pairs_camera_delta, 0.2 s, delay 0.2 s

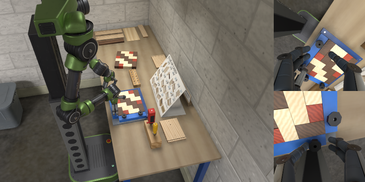R -157 141 1679, 2 82 57, 17 56 -81, 50, tips 0 -36 146, 12 31 147, -12 32 147. L -199 -21 1751, -1 72 69, 72 -47 50, 48, tips 0 33 146, 12 -32 146, -12 -31 146. Base. Camera 1345, 0 -72 -69

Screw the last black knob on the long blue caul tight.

R: position x=+20 y=+22 z=-21 rotation rx=-0.2 ry=+0.0 rz=+0.0 grip=-15 thumb thumb_x=+0 thumb_y=+4 thumb_z=-1 index index_x=+0 index_y=+0 index_z=+0 middle middle_x=+0 middle_y=-1 middle_z=-1 | L: position x=+0 y=+0 z=+1 grip=-1 thumb thumb_x=+0 thumb_y=+0 thumb_z=+0 index index_x=+0 index_y=-1 index_z=+0 middle middle_x=+0 middle_y=+0 middle_z=-1 | base forward=+0 left=+0 turn_left=+0.0
